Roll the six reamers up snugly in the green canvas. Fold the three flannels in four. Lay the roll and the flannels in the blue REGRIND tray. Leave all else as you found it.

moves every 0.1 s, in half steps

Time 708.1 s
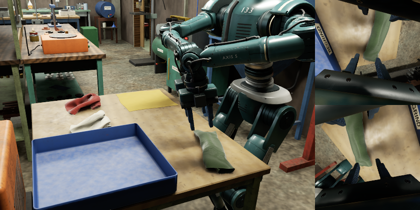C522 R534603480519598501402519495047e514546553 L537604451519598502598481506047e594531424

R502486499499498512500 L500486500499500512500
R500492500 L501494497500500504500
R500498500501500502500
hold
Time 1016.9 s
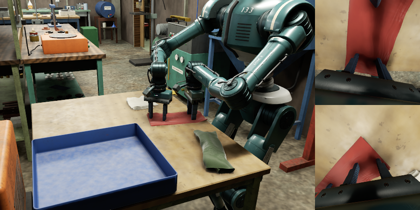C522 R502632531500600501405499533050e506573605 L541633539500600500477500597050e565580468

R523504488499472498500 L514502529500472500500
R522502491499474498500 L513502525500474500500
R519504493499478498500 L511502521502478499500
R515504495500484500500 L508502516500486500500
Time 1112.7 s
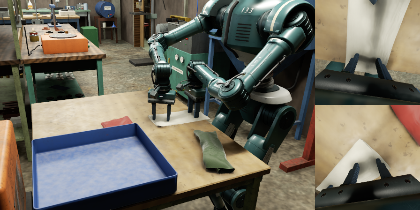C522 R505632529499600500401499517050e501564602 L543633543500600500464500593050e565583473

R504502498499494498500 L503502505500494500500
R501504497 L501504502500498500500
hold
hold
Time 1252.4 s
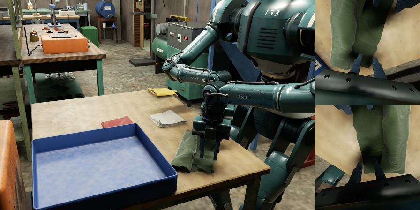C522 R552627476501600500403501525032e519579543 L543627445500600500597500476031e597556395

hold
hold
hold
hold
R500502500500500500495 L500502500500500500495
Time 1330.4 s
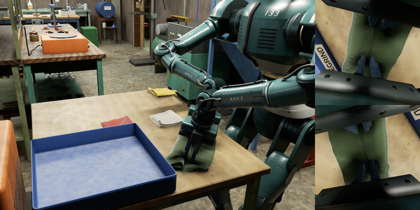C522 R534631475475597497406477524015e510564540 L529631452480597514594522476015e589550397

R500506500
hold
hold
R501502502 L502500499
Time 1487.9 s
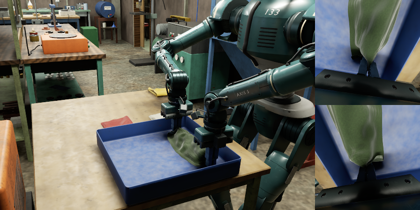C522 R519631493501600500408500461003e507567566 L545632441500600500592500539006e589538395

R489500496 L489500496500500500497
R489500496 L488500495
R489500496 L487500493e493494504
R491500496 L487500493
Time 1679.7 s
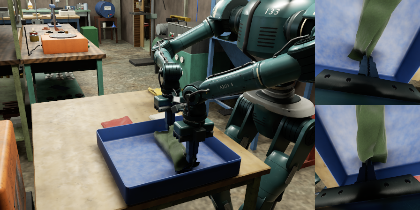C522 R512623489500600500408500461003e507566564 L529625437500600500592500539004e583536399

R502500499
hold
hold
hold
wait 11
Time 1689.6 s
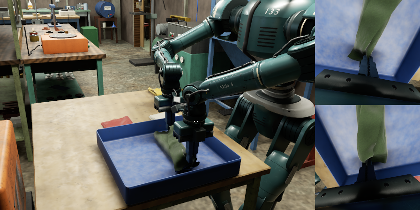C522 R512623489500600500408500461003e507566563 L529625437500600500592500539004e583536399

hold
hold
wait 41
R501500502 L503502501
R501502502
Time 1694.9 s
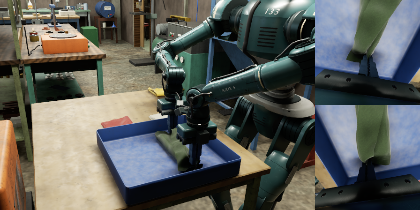C522 R515627490499600500408499461003e508568565 L531628438500600500592500539004e584538399

R507510505 L507508501
R507512505 L507510501
R506510504 L507510501
R506510504 L507510501
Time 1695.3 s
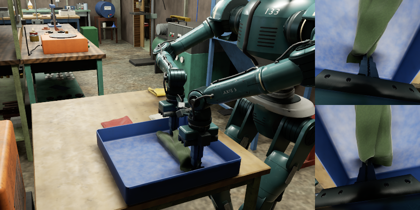C522 R516629491499600500408499461003e509569565 L533629438500600500592500539004e584538398

hold
R504506503 L504506500
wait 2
R499504503
hold
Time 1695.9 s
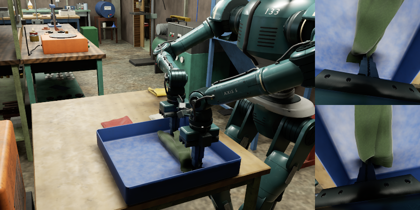C522 R517630491499600500408499461003e509570565 L534630439500600500592500539004e584539398

hold
hold
hold
hold
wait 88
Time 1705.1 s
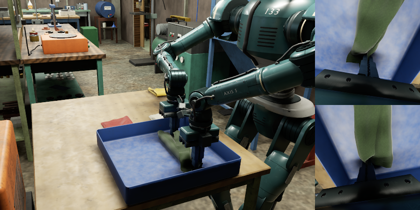C522 R517630491499600500408499461003e509570566 L534630438500600500592500539004e584539398

hold
hold
hold
hold
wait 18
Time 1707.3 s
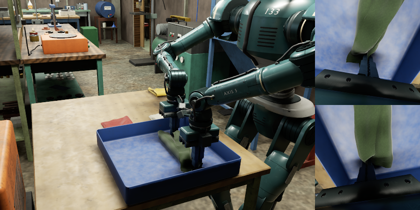C522 R517630491499600500408499461003e509570566 L534630438500600500592500539004e584539398

hold
hold
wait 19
R501500502502500499527 L500500500500500500527
hold
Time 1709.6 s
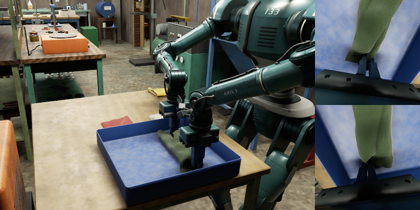C522 R517630492500600501408500461009e509570566 L534630438500600500592500539013e584539398

hold
hold
hold
hold
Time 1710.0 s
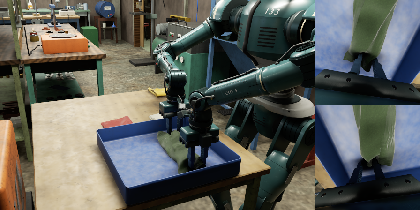C522 R517630492500600501408500461030e509570565 L534630438500600500592500539031e584539398

hold
hold
hold
hold
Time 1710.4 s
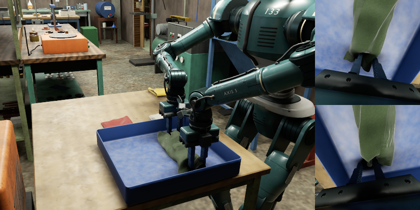C522 R517630492500600501408500461030e509570565 L534630438500600500592500539031e584539398

hold
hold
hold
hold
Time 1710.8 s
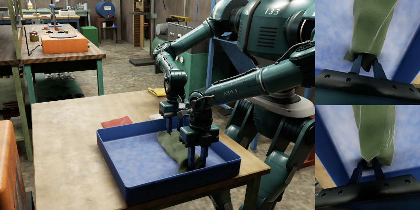C522 R517630492500600501408500461030e509570565 L534630438500600500592500539031e584539398

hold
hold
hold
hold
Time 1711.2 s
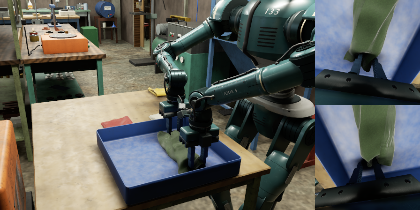C522 R517630492500600501408500461030e509570565 L534630438500600500592500539031e584539398

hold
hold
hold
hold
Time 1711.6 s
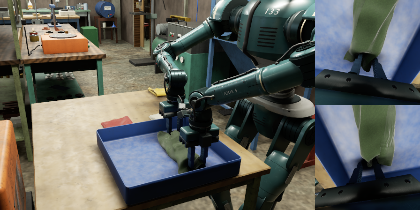C522 R517630492500600501408500461030e509570565 L534630438500600500592500539031e584539398

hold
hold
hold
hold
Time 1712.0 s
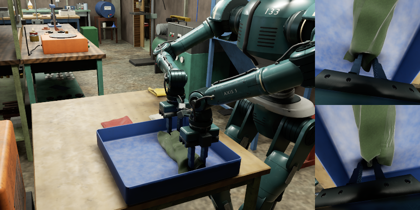C522 R517630492500600501408500461030e509570565 L534630438500600500592500539031e584539398

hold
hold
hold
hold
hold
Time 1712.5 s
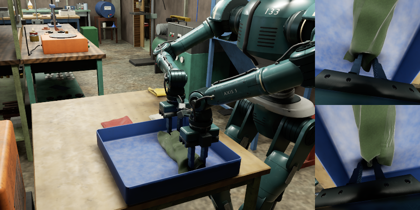C522 R517630492500600501408500461030e509570565 L534630438500600500592500539031e584539398

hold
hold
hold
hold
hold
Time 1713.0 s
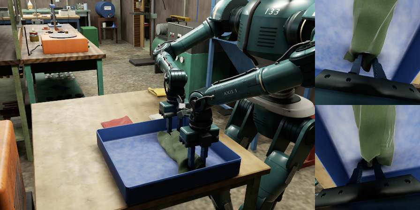C522 R517630492500600501408500461030e509570565 L534630438500600500592500539031e584539398

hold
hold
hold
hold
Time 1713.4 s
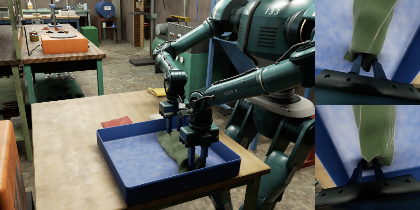C522 R517630492500600501408500461030e509570565 L534630438500600500592500539031e584539398

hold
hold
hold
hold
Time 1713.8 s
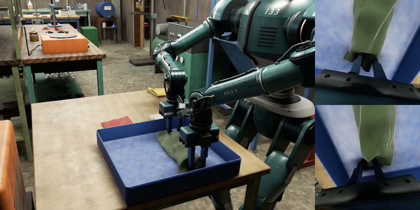C522 R517630492500600501408500461030e509570565 L534630438500600500592500539031e584539398

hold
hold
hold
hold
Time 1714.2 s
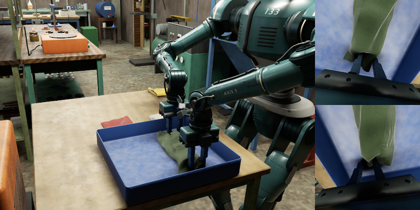C522 R517630492500600501408500461030e509570565 L534630438500600500592500539031e584539398

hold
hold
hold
R500498500 L500498500
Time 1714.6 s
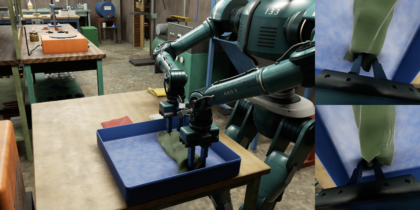C522 R517630492500600501408500461030e509570565 L534630438500600500592500539031e584539398

hold
R499496498 L500496500
hold
R500498500 L500498500
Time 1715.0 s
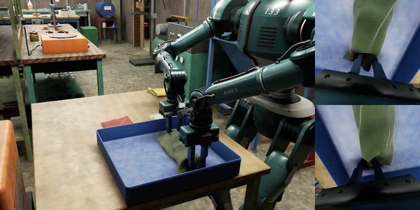C522 R517629492500600501408500461030e509569565 L534630439500600500592500539031e584539398

L500498500
R500498500
hold
R500500500
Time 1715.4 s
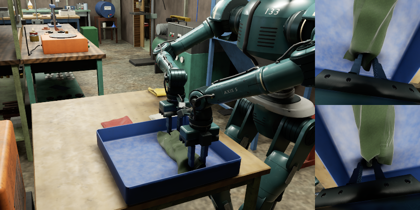C522 R517629492500600501408500461030e509569565 L534629439500600500592500539031e584538398

hold
hold
hold
hold
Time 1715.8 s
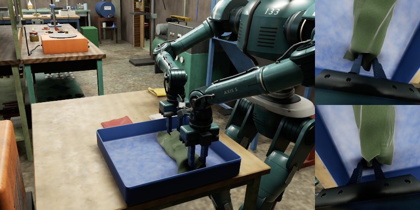C522 R517629492500600501408500461030e509569565 L534629438500600500592500539031e584538398

hold
hold
R500498500 L500498500
R500494500 L501494497
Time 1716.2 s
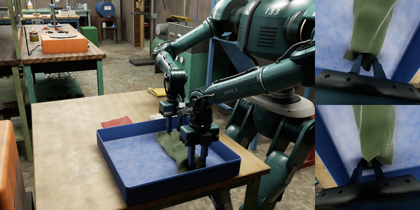C522 R517629492500600501408500461030e509569565 L534629439500600500592500539031e584538398

R498484501 L501486497
R499476503498500501500 L501478497
R497472504 L501472497
R496472504 L500472496
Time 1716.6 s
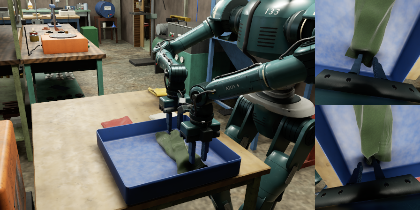C522 R517625492499600500408499461030e508568566 L534626438500600500592500539031e586536397

R491472504 L500474491
R486474507 L503474487
R483476511 L502474486
R481478512 L502476486
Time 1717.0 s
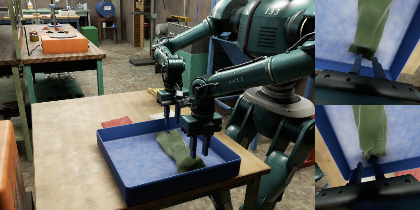C522 R514619494499600500408499461030e507565568 L534619436500600500592500539031e588533395

R483480511499500498500 L502480486501498497500
R484482508 L501482488
R489488505502500499500 L500486491
R495494503 L500492496
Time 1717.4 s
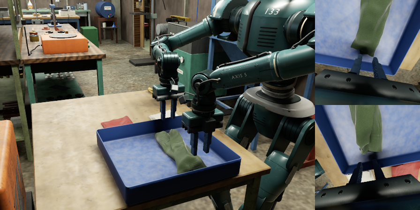C522 R511615495500600499408500461030e506563570 L534616433501600501592499539031e590531394

R498498501 L501498497
hold
hold
hold
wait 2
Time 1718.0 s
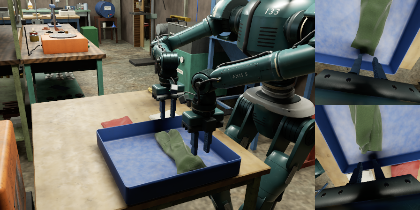C522 R510615496500600500408500461030e506563570 L534615433501600500592499539031e590531394

hold
hold
hold
hold
R504500498500500500493 L499500503498500501493
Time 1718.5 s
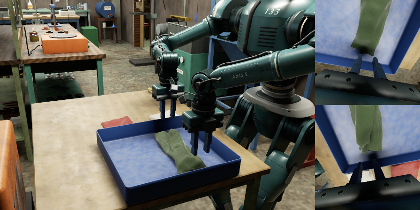C522 R510615496500600500408500461030e506563570 L534615433501600500592499539031e590531394

R506500495498500501500 L501500506499500503500e496494502
R513502489496500502500 L506502517e496494502
R521504483495500503500e500502491 L509504527500500504493
R527506478496500504500 L507506532502502508500
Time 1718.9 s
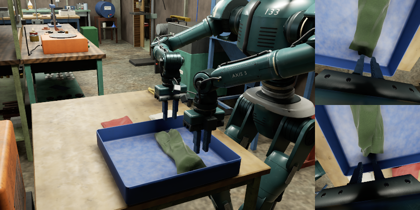C522 R513615493499600498408498461023e506563569 L535616436499600500592501539016e589531395

R530504476496500504493 L509506536502502508493
R532506475495500503500 L512506537502500508500
R530506476493500504494 L512506537502500508497
R529508474494500505500 L510508538501500506500
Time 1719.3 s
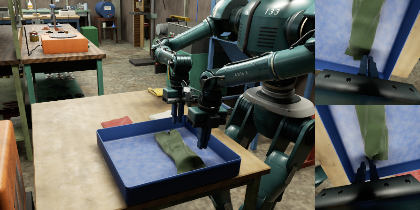C522 R520616488496600494408494461010e507565565 L537617444493600501592506539002e589532395

R528510475494500505497 L509510536499500507497
R527514478494500505500 L506516535500500509500
R526518480494500505497 L505520531501500511500
R524522481492498506500 L502522530501502511500
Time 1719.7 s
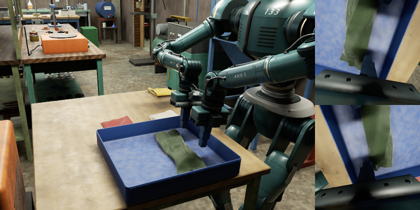C522 R525619483492599489409488461000e509569560 L539620451486599501591512539000e586535396

R521524480492500506500 L501524529500502509500
R517528485494500505500 L503530523501500506500
R513532489497500504500 L501532515501500506500
R506534495 L500534509e493520508
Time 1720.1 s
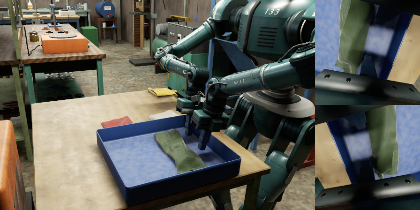C522 R529625480488598485409483462000e511572559 L539626456481598501591517538000e584540398

R502532499 L499532503e493514508
R500524500 L500522500
R500512500 L500510500
hold
